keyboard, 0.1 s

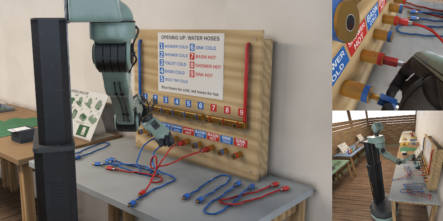R -6 588 2032, 19 85 50, 66 27 -70, 3, tips 21 41 128, 24 73 131, 8 54 75, -14 52 67. Base. Camera 683, 0 20 98, 100 1 0

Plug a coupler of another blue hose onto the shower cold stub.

> r1 w1 k1 j1 x3
